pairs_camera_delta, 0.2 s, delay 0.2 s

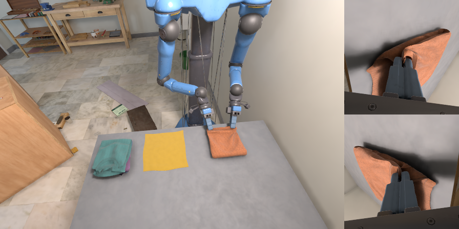R 234 83 992, 26 97 3, 0 -4 100, 3. L 373 72 990, -9 99 4, 0 4 -100, 3. Base. Camera 1643, -6 -68 -73

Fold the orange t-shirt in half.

R: position x=+0 y=+1 z=+2 grip=-3 | L: position x=+0 y=+1 z=+3 grip=-3 | base forward=+0 left=+0 turn_left=+0.0
